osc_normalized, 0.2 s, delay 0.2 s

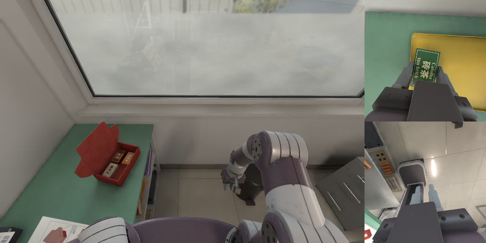R 313 -225 138, -12 1 -99, 1 -100 -2, 20. L -211 764 51, -8 38 -92, 99 -8 -12, 59. Base. Camera 21 4 871, 72 0 -69, 1 -100 0

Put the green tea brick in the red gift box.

[0.001, -0.003, -0.001, 0.000, 0.000, 0.000, 0.57, 0.282, -0.127, 0.163, -0.080, 0.084, -0.213, -0.11, 0.000, 0.000, 0.000]
